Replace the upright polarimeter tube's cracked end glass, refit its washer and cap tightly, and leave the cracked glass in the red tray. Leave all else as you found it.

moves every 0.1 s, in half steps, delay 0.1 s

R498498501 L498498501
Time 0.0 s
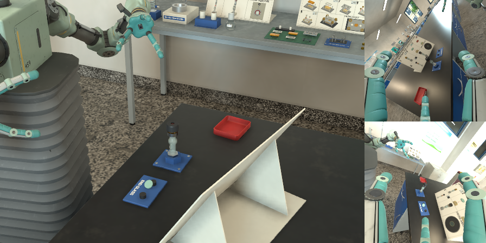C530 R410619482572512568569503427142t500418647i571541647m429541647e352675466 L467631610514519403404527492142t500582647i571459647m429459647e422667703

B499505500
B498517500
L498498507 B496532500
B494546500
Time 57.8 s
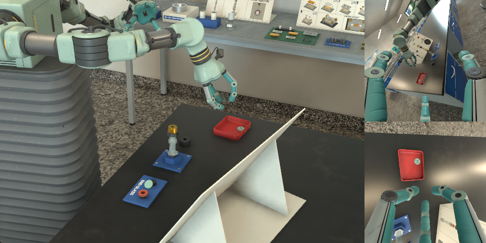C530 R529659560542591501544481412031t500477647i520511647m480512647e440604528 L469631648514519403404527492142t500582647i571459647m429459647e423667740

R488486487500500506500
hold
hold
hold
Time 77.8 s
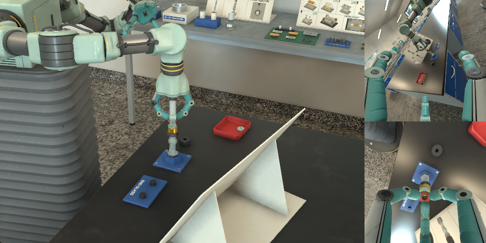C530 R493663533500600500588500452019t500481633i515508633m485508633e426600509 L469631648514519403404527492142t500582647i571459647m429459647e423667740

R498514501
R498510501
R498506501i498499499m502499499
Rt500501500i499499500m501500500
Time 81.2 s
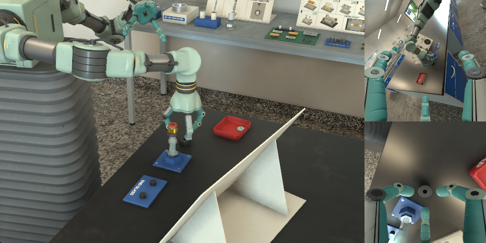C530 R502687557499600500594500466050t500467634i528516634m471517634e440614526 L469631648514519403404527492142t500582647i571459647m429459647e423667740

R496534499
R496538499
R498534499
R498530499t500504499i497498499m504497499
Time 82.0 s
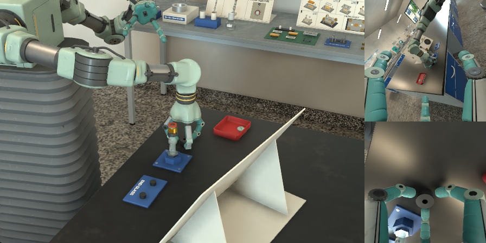C530 R502696557499600500594500466041t500472633i525515633m475514633e440619527 L469631648514519403404527492142t500582647i571459647m429459647e423667740

Rt500502500i495497500
Rt500506500i496497500m504498500
Rt500505500i495497500m505497500
Rt500499500i499500500m501500500
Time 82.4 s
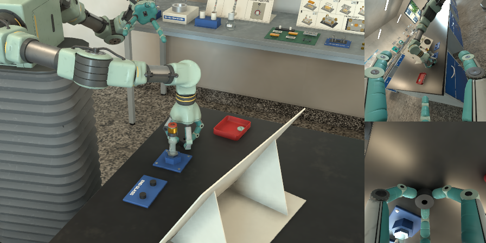C530 R502696557499600500594500466032t500475633i520512633m480512633e440620527 L469631648514519403404527492142t500582647i571459647m429459647e423667740

R498490499t500501498i495498497m504497497
R498480499t500504497i492496495m508496495
R498456499t500507496i490494493m510495493
R498428499501504498500m509496495
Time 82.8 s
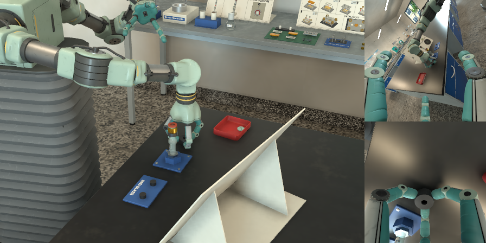C530 R502694557499600500594500466030t500475632i519511632m481511632e440618527 L469631648514519403404527492142t500582647i571459647m429459647e423667740

R495400497501506498500i491495495
R494380493500510500500e491440492
R492368488500510500500t500505498e492432494
R491364484500512500500
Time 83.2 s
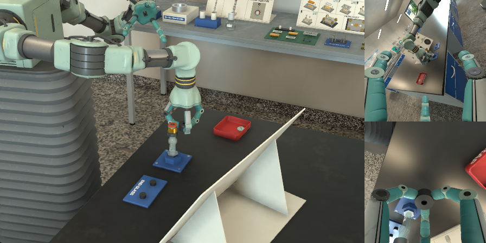C530 R502677556500600500592500462030t500475632i519511632m481511632e439609524 L469631648514519403404527492142t500582647i571459647m429459647e423667740

R485368471500512500500
R477382450500512500500
R467408430501510502500
R462442413501510502500
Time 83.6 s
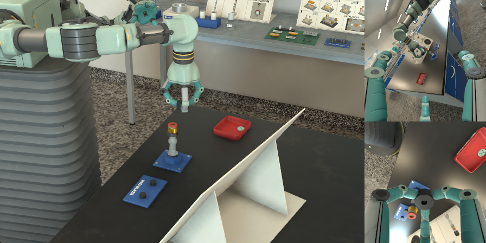C530 R499658550500600500590499456030t500475632i519511632m481511632e434597520 L469631648514519403404527492142t500582647i571459647m429459647e423667740

R462470413501508502500
R464490421500506500500
R473498437500504500500
R479500456
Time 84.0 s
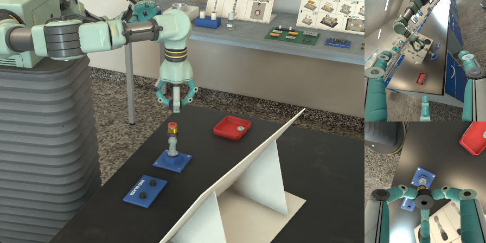C530 R494655537500600500588500453030t500475632i519511632m481511632e427595512 L469631648514519403404527492142t500582647i571459647m429459647e423667740

R486500473
hold
hold
hold
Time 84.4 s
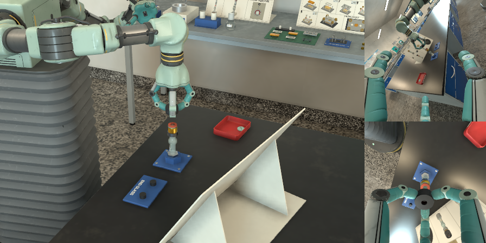C530 R492655533500600500588500452030t500475632i519511632m481511632e425595510 L469631648514519403404527492142t500582647i571459647m429459647e423667740

hold
R498510499
R499524498
R499536498
R499540498
R499534498
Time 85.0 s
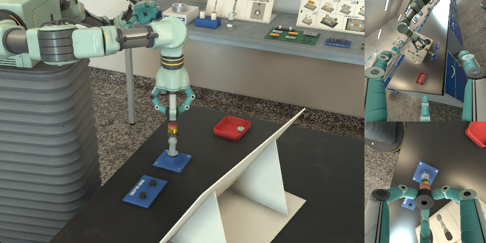C530 R493659533500600500588500452030t500475632i519511632m481511632e426598510 L469631648514519403404527492142t500582647i571459647m429459647e423667740

R498526501
R498520501
R498516501
R498516501
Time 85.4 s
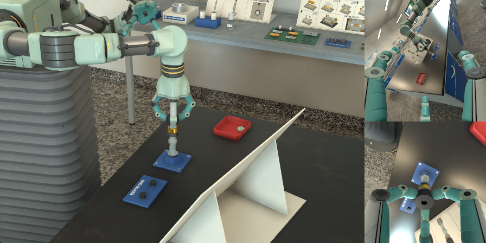C530 R493664533500600500588500452030t500475632i519511632m481511632e426600510 L469631648514519403404527492142t500582647i571459647m429459647e423667740

R498514501
R498514501
R498512499
R496510499
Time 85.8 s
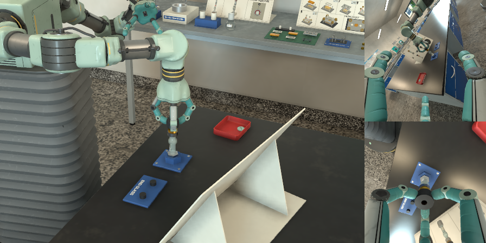C530 R493667533500600500588500452030t500475632i519511632m481511632e426602510 L469631648514519403404527492142t500582647i571459647m429459647e423667740

R496508499
hold
R498502501
hold
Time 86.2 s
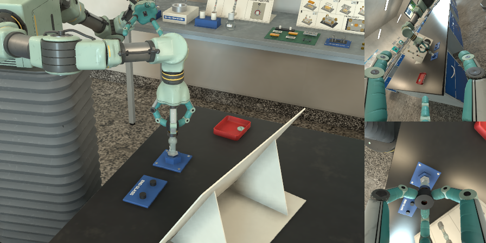C530 R493668533500600500588500452030t500475632i519511632m481511632e426603509 L469631648514519403404527492142t500582647i571459647m429459647e423667740

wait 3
R498500501
hold
hold
R498500499500546500500t500507497i490495494m509495495
R498500499500592500500i490494494m510494495
R498500499500632500500
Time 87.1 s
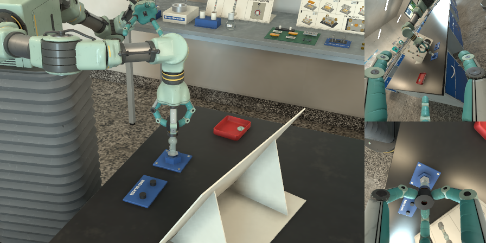C530 R493668533500600500583500444030t500475632i519511632m481511632e426603510 L469631648514519403404527492142t500582647i571459647m429459647e423667740

R498500499500646500500
R498500501500652500500
R498500501500654500500
R498500501500654500500e504528501
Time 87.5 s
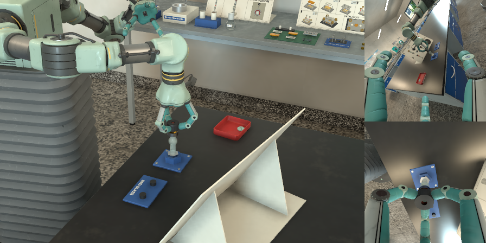C530 R493668533500600500519500402030t500475632i519510632m481511632e426605509 L469631648514519403404527492142t500582647i571459647m429459647e423667740

R498500499500654500500
R498500499500652500500
R498500499500652500500
R498500501500652500500
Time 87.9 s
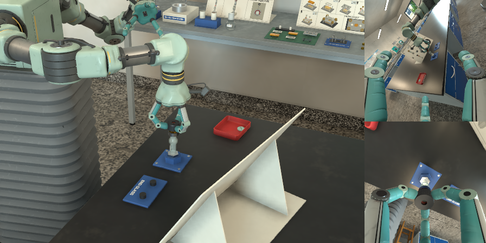C530 R493668533500600500440500420030t500475632i519510632m481511632e426609509 L469631648514519403404527492142t500582647i571459647m429459647e424667740

R498502501498654501500
R498502499498654501500
R498502499500654500500
R498502499500654500500
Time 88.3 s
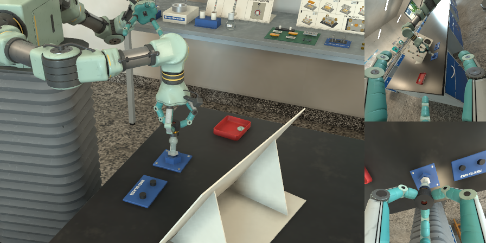C530 R493668533500600500400500490030t500475632i519510632m481511632e427612509 L469631648514519403404527492142t500582647i571459647m429459647e424667740

R498500499500654500500e505532503
R498502499500652500500
R498502499500652500500
R498502499500652500500
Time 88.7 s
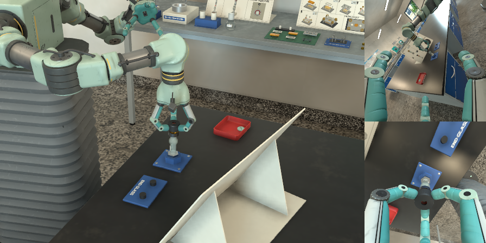C530 R493668533500600500426500567030t500475632i519510632m481511632e427616509 L469631648514519403404527492142t500582647i571459647m429459647e424668740

R498500501500654500500
R498500501500654500500
R498500499500654500500
R498502499500652500500
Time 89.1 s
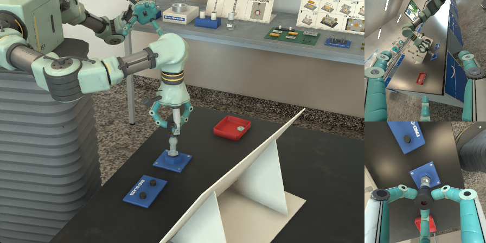C530 R493668533500600500500500600030t500475632i519510632m481510632e427620509 L469631648514519403404527492142t500582647i571459647m429459647e424668740

R498502499500652500500e506510507
R498502499500652500500
R498500499500654500500e506498505
R498500499500654500500
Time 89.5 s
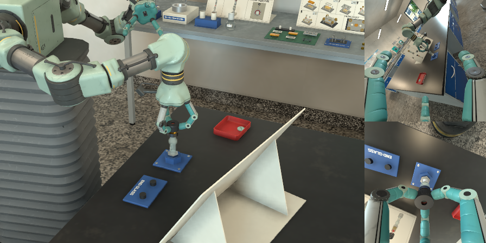C530 R493668533500600500574500567030t500475632i519510632m481510632e427622510 L469631648514519403404527492142t500582647i571459647m429459647e423667740

R498500499500646500500t500505497i492496496m508496496
R498500499500606500500t500502499i497499499m503499499
R498500501500552500500t500499500i501500500m499500500
R498500501500478500500t500498500i502501500m498501500
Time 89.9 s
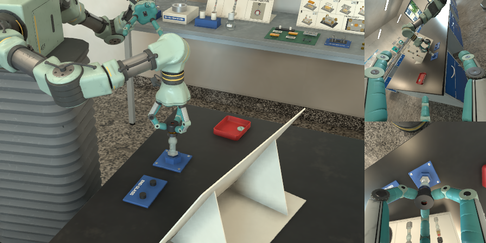C530 R493668533500600500600500502031t500475632i520511632m481511632e428623510 L469631648514519403404527492142t500582647i571459647m429459647e423667740

R496500501500418500500t500497500i502501500m497501500
R496500499500376500500t500496500i503502500m496502500
R496498499500358500500t500495500i505504500m495503500
R498496499500354500500t500498500i504503500
